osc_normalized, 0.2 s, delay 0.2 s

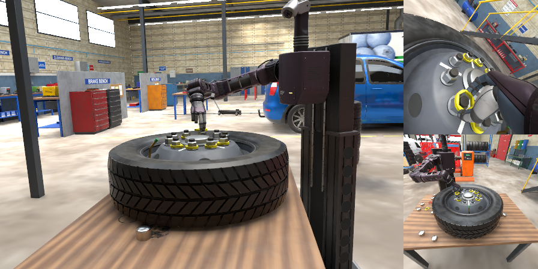R 494 -93 251, 3 -2 -100, 23 97 -1, 36, tips 13 12 104, 19 61 105, 6 61 105, -8 36 48, -18 35 43. Base. Camera 984 1214 463, -35 -92 -17, -93 36 -3

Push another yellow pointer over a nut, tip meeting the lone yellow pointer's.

[0.001, -0.001, -0.057, 0.000, 0.000, 0.000, 0.46, 0.000, 0.000, 0.000, 0.000, 0.000, 0.000, 0.000, 0.000, 0.000, 0.000, 0.000, 0.000, 0.000, 0.000, 0.000, 0.000, 0.000, 0.000]
